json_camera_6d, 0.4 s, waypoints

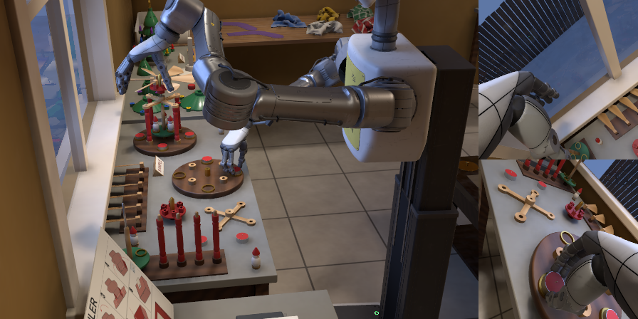R -12 28 2025, 2 88 47, -67 36 -65, 31, tips 15 27 134, 26 75 135, 7 75 136, -11 46 61. L -242 -192 1505, 2 89 46, 100 -3 2, 104, tips 9 10 133, 25 -112 135, 6 -113 135, -11 -113 131. Base. Camera 1015, -2 -89 -47
{"right": {"position": [-0.012, 0.028, 2.025], "rotation": [0.740, 0.303, -0.600, -0.672, 0.360, -0.647], "gripper": 0.031, "thumb": [0.015, 0.027, 0.134], "index": [0.026, 0.075, 0.135], "middle": [0.007, 0.075, 0.136], "ring": [-0.011, 0.046, 0.061]}, "left": {"position": [-0.242, -0.192, 1.505], "rotation": [-0.032, -0.463, 0.886, 0.999, -0.032, 0.019], "gripper": 0.104, "thumb": [0.009, 0.010, 0.133], "index": [0.025, -0.112, 0.135], "middle": [0.006, -0.113, 0.135], "ring": [-0.011, -0.113, 0.131]}, "base": [0.000, 0.000, 0.000]}

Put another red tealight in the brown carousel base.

{"right": {"position": [-0.012, 0.031, 2.026], "rotation": [0.740, 0.303, -0.600, -0.672, 0.360, -0.647], "gripper": 0.016, "thumb": [0.016, 0.039, 0.132], "index": [0.025, 0.069, 0.134], "middle": [0.007, 0.069, 0.134], "ring": [-0.011, 0.046, 0.061]}, "left": {"position": [-0.242, -0.192, 1.505], "rotation": [-0.032, -0.463, 0.886, 0.999, -0.031, 0.020], "gripper": 0.104, "thumb": [0.009, 0.010, 0.133], "index": [0.025, -0.112, 0.135], "middle": [0.006, -0.113, 0.135], "ring": [-0.011, -0.113, 0.131]}, "base": [0.000, 0.000, 0.000]}
